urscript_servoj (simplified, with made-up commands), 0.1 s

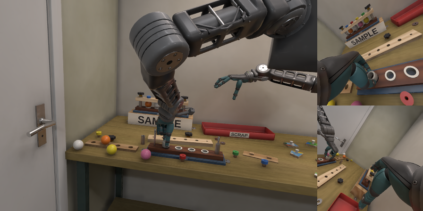R joints -44 31 25 139 83 -44 -47, 356 -263 1097, 38 32 -87, 67 55 50, 96, tips 15 -12 123, 21 106 124, 4 106 125, -13 107 122. L joints 52 62 -98 116 25 -31 45, 402 180 912, -1 -1 -100, -78 63 1, 13, tips 15 -27 124, 15 -66 125, 7 -45 63, -10 -42 56. Torso joints 526. Base. Camera -126 874 1263, 63 -75 -22, -76 -65 6
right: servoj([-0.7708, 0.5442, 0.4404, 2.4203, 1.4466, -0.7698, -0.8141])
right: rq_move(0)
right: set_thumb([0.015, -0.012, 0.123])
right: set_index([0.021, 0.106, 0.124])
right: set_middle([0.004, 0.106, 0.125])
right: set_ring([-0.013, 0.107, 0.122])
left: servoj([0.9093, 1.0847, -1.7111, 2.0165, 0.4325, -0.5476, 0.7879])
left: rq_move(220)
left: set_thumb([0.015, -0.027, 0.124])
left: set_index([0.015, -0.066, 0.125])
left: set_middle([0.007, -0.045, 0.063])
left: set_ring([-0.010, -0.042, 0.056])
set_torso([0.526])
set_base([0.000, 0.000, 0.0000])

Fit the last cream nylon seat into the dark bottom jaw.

left: servoj([0.8980, 1.0770, -1.7085, 2.0032, 0.4203, -0.5410, 0.7934])
left: rq_move(254)
left: set_thumb([0.017, -0.051, 0.116])
left: set_index([0.019, -0.043, 0.117])
left: set_ring([-0.010, -0.041, 0.057])
